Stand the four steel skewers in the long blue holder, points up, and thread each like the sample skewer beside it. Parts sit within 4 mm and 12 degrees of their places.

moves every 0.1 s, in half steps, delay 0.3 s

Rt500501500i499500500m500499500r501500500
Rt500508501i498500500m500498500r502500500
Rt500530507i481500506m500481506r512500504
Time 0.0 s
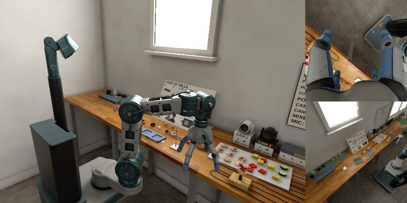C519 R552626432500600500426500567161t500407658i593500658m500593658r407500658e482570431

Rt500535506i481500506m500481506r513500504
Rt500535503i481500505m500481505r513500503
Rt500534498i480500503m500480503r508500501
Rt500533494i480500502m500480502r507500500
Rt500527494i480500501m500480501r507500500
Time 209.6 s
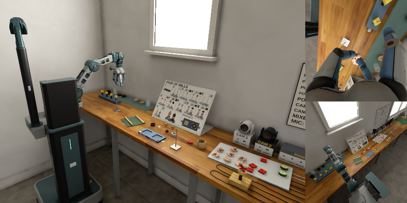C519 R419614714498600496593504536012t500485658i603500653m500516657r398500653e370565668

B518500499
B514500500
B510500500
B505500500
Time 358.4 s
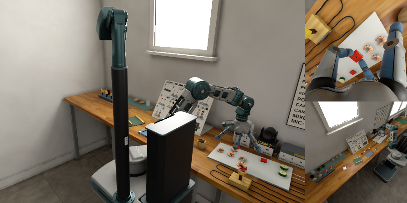C519 R621643496501600500556500583028t500476657i616500645m500524656r387500647e553559479

R442446578501490503500
R442446578500490500500m500498500
R444446579500490500500
R447448576500490500500e473494521
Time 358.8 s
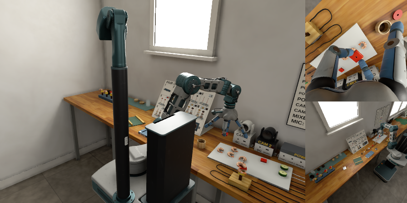C519 R607630515500600500550500587028t500476657i616500645m500524656r389500648e543555485

R451452569499492502500t500502499m500497499
R456458560499494502500
R464468549499494502500
R473476538500494500500
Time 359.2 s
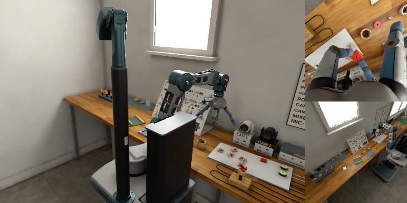C519 R596620530501600500544500590028t500477657i616500645m500524657r389500648e536553490

R482482524
R488488517
R493494508
hold
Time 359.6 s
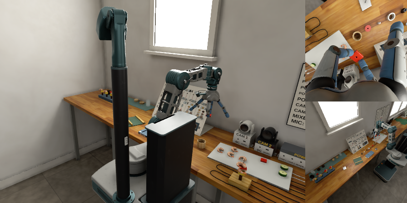C519 R591615537501600500541500591028t500477657i616500645m500524657r389500648e533553494

hold
R500500500
hold
hold
B503500500
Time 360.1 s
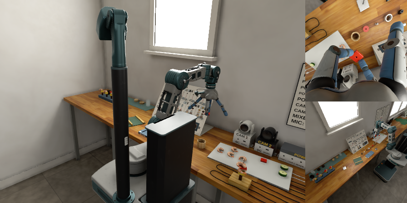C519 R591615538501600500541500591028t500477657i616500645m500524657r389500648e533553495

B508500500
B513500500
B517500500
B521500501
B525500501
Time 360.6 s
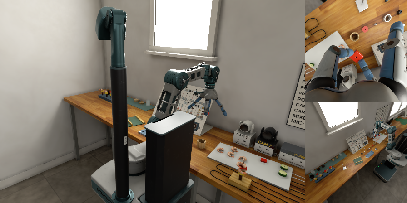C519 R588615540500600500541500591028t500477657i616500645m500524657r389500648e531553497

B529500501
B533500500
B537500500
B540500500
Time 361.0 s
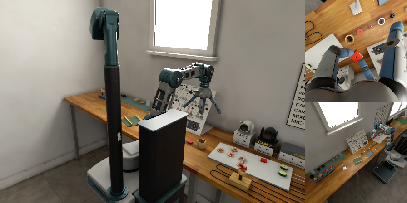C519 R581615547500600500541500591028t500477657i616500645m500524657r389500648e523553504

B544500501
B547500501
B551500501
B554500501
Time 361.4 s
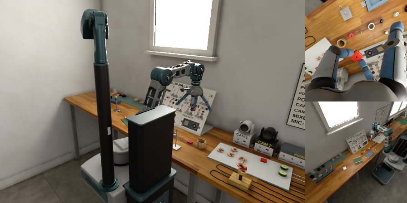C519 R568615559500600500541500591028t500477657i616500645m500524657r389500648e510553516

B557500501
B559500501
B562500501
B565500501
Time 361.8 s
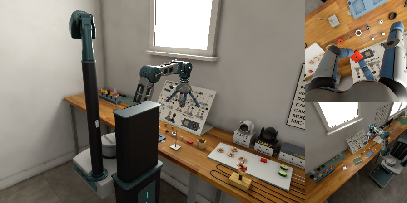C519 R551615576500600500541500591028t500477657i616500645m500524657r389500648e493553532

B567500501
B568500501
B570500501
B572500501
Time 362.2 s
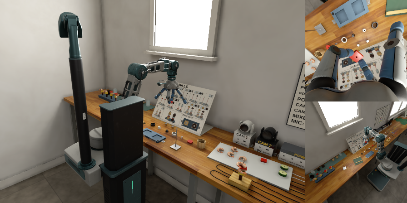C519 R530615596501600500541500591028t500477657i616500645m500524657r389500648e473553552

B573500502
B574500502
B575500501
B575500501
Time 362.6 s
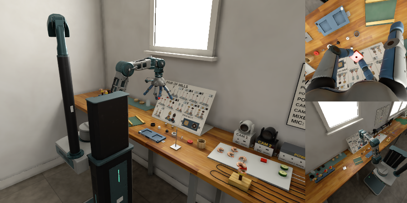C519 R508615617501600500540500591028t500477657i616500645m500524657r389500648e450553573

B575500501
B576500501
B576500501
B575500502
